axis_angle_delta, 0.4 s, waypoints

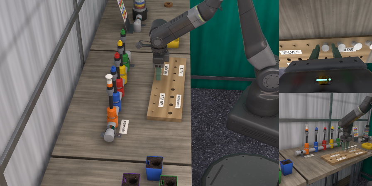R 504 140 47, -1 0 -100, 45 -89 0, 40. Base. Camera -189 1369 1063, 43 -66 -62, -84 -53 -1

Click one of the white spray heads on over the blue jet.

position: 0.0 0.1 0.0; rotation: -0.18 -0.98 0.00 0.4; gripper: 1.7
base: 0.0 0.0 0.0
